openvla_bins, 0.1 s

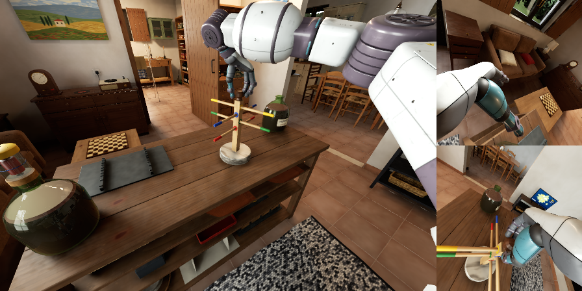R 92 -231 692, 0 84 54, 91 -22 35, 43, tips 21 26 153, 34 88 154, 9 90 154. L -692 79 183, -2 -4 100, 93 -37 0, 119, tips 21 14 152, 30 -130 154, 6 -130 154. Base. Camera 525, 0 -84 -55

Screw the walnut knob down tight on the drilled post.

128 128 127 128 96 108 88 128 128 128 128 128 128 128 128 128 128 128 128 128 128 128 255 128 128 128 128 128 128 128 128 128 128 128 128
